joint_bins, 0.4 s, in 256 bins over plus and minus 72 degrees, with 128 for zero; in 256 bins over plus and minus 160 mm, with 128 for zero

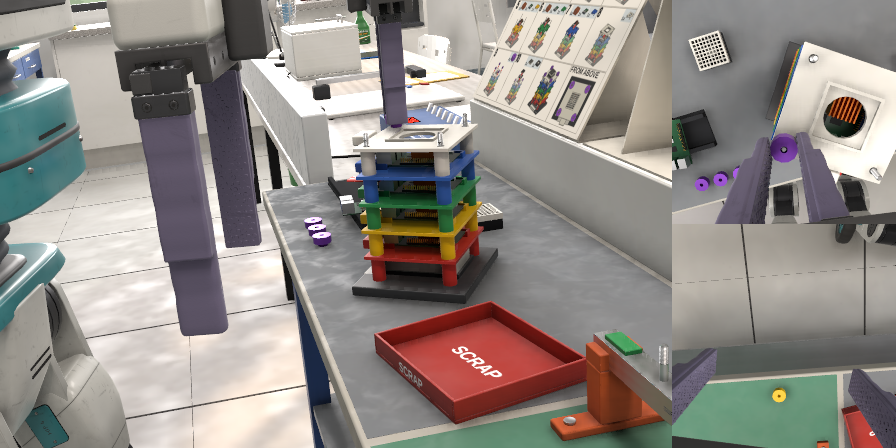R joints -28 111 26 105 107 -82 23, 403 -429 208, 0 0 -100, 0 100 0, 128. L joints 93 22 -85 80 91 -96 -118, 520 100 194, 0 0 -100, 8 -100 0, 25. Torso joints 379. Base. Camera 510 -901 379, -7 95 -30, 99 4 -11

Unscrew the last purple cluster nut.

128 128 128 128 128 128 128 255 128 128 128 128 128 128 217 42 129 128 128 128
